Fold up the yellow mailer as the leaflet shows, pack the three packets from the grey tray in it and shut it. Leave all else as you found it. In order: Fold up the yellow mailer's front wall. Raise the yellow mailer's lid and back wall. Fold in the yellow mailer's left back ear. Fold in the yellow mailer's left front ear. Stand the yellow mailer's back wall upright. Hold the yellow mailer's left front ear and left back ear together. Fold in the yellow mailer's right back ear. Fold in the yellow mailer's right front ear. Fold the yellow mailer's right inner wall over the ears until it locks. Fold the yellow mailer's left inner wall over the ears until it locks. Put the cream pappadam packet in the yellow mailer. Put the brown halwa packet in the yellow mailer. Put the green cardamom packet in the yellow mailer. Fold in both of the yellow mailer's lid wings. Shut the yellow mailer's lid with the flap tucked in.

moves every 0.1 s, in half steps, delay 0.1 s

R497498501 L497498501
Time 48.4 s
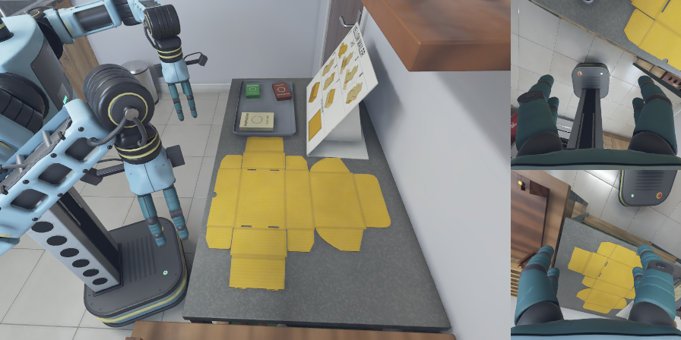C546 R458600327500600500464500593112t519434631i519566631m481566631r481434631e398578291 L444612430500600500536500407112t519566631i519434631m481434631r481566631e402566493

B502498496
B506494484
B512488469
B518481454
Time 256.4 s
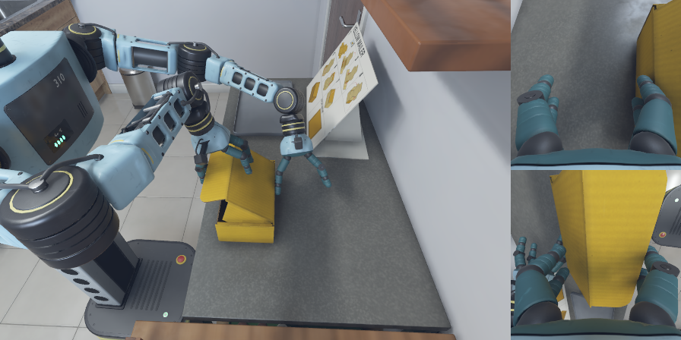C546 R481622371533594499406533504101t519453631i519570629m481570629r481451631e443565298 L526642373513575436401513494112t519565632i519434631m481434631r481565631e453590446

R517514500t500513500i500466506m500467507r500522500 Lt500505498r500504498
R517516500t500521499i500458504m500459505r500532497 Lt500505498
R514516500t500516499i500466502m500466502r500527497 Lr500504498
R513522499i500475501m500475501r500528497
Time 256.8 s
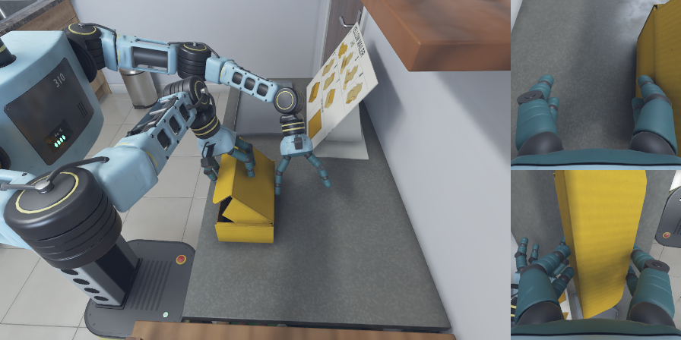C546 R485624371535594499407535504072t519460631i519547635m481548636r481459632e443566298 L526641373513575436401513494112t519565631i519434631m481434631r481565631e453590446

R512526501i500476500m500476500r500525498 Lr500505498
R514530500i500477499r500525497 Lt500506497
R513528499m500479499 Lr500506498
R507522500i500483499m500484499r500526497 Lt500506497
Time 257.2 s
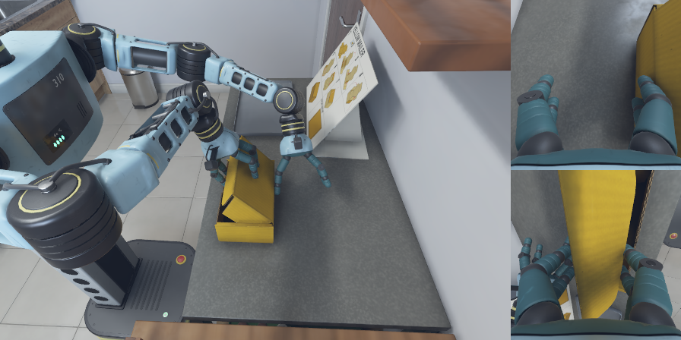C546 R487626371538593499408538504060t519462631i519538636m481538637r481462632e443567299 L526642373513575435401513494112t519567631i519434631m481434631r481566631e453590446

R503512499t500507500i500491499m500492499r500518498
R498504499t500526494i500474488m500475487r500529490 Lt500502499i500502501m500502501r500499500
R493506500498500506500t500495501i500504495m500504494r500489501 Lt500496502i500507503m500507503r500492503
R488508499499500509500t500478501i500519495m500519494r500474500 Lt500491503i500513504m500513504r500485505
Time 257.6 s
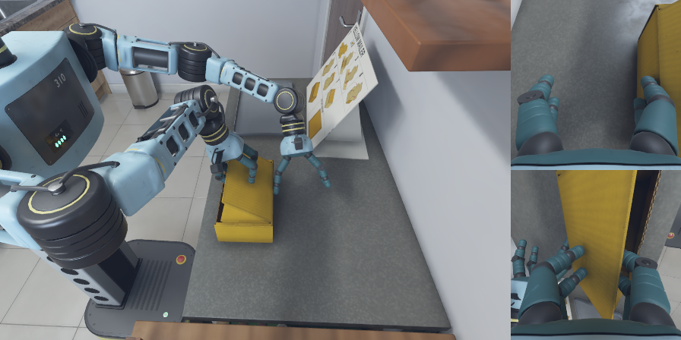C546 R488629371535594499406535504022t519482629i519521632m481521633r481483629e444569300 L526642373513575435401512494112t519569629i519435631m481435631r481568631e453590447

Rt500471501i500529497m500529497r500464501 Lt500488504i500517504m500517504r500481505
Ri500523496m500523496r500477499 Lt500501500i500494498m500494498r500504498
Rt500496499i500515497m500514497r500495500
Rt500501501m500507499r500503501 Lr500512496
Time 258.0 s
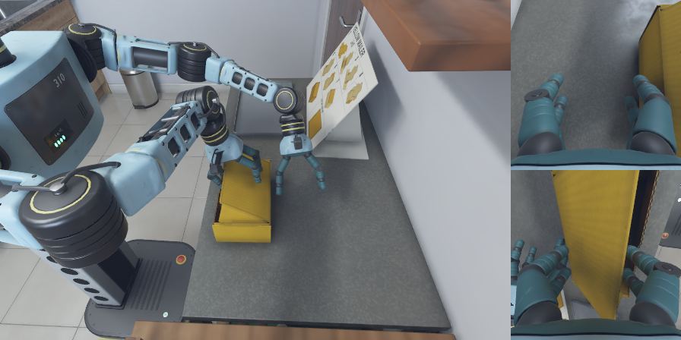C546 R487630371531595498405531504078t519455631i519549628m481549628r481452630e444570300 L526642373513575435401512495103t519562632i519443634m481443634r481557634e453590447

R496500499501500503500t500502501i500503501m500502501r500505501
R493504500502500508500t500502500i500497502m500498502 Lm500498499
R490508501502500516500i500491503m500495502r500502500
R488510499502500523500i500490503m500493503
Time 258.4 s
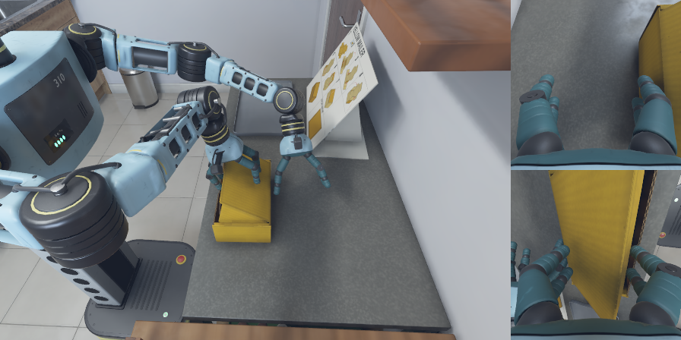C546 R486630371528596499404528504079t519457631i519553629m481553628r481456631e444570300 L526642373513575435401512495112t519566631i519434632m481434631r481566631e453590447

R488508499501500527500i500490502m500492502
R488508499502500530500i500491502m500493502
R488512499502500530500
R491516499501500527500i500494501
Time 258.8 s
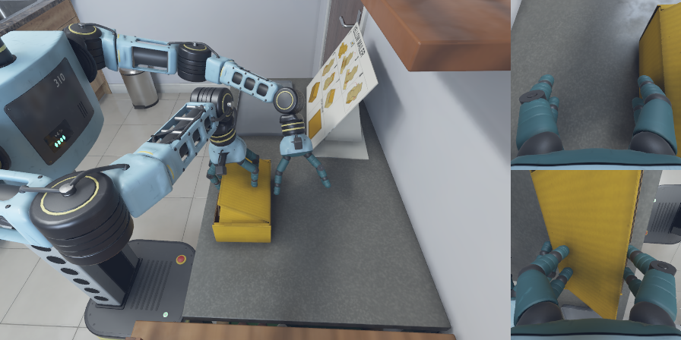C546 R485631371512599500401512505072t519456631i519544631m481545631r481456631e444572302 L526642373513575435401512495112t519566631i519434632m481434631r481566631e453590447

R493518500500500522500r500502500
R493522500499500516500
R494524498501500510500m500498500r500503500
R496524499t500504501
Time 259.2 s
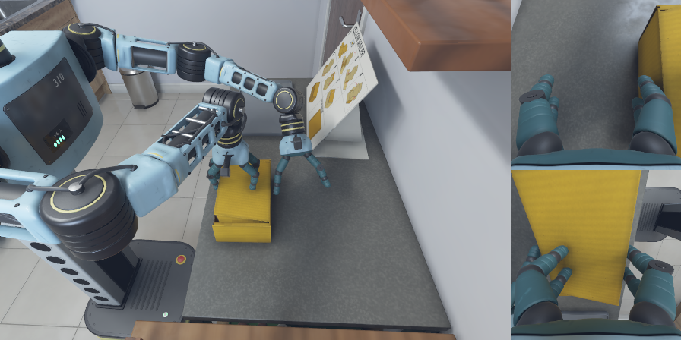C546 R483633371501600500400501505073t519454630i519544632m481545631r481454631e445574304 L526641373513575435401513495112t519566631i519434632m481434631r481566631e453590446

R498522499r500506501
R500520500500500507500t499506502i500493499m500495500r500507501
Rt499507502i500492499r500508501
Rm500494500r500508501
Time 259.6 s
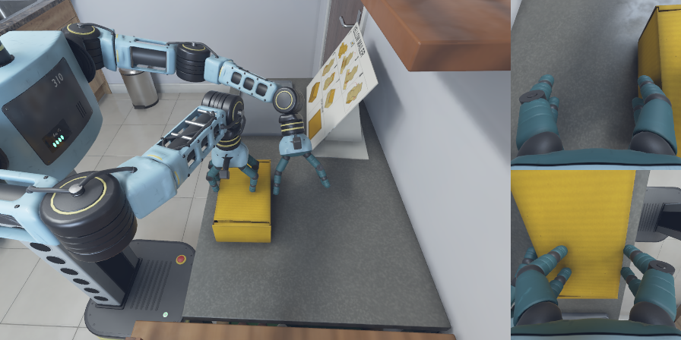C546 R483635371501600500400501505072t519455631i519543632m481545631r481455631e445575304 L526641373513575435401513495112t519566631i519434632m481434631r481566631e453590446

R496508499t500505501i500498500m500498500
Ri500498500
R496496499t500491501i500513500m500513500r500489501 L508488510
R496470499t500486500i500518499m500517499r500483500 L523470527503502499500
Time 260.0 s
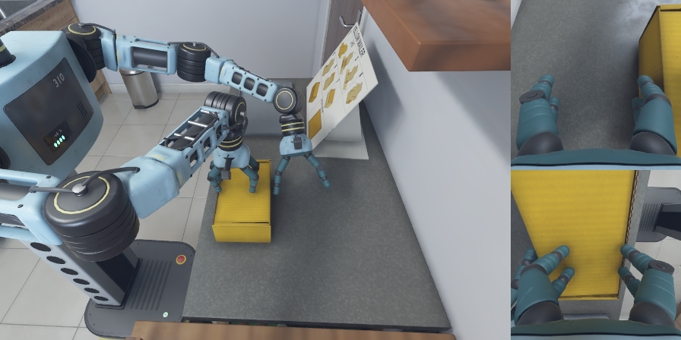C546 R483635371500600500400500505069t518456632i519542631m481543631r481458631e445575305 L526641373513575435401512495112t519566631i519434632m481434631r481566631e453590446

R495444489t500484499i500516499m500514499r500481499 L526448551507504497500
R495422472t500492499i500508500m500507500r500490499 L509430576514510493500
R491422448t500498499i500502500r500497499e489462456 L488422593520514492500
R487434426500500500500e483466440 L475418601524520490500
